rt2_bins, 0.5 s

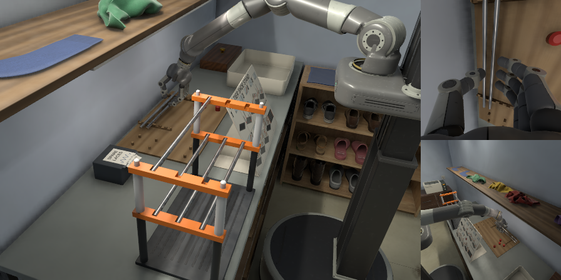R 846 -108 83, 37 0 -93, -93 2 -37, 22, tips 0 -24 176, 30 22 178, 0 22 178, -30 22 178. Base. Camera 262 1267 820, 22 -81 -54, -95 -30 5

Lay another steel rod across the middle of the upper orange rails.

0 134 128 100 126 126 126 237 128 133 126 128 124 127 128 125 127 128 126 128 128 128 128
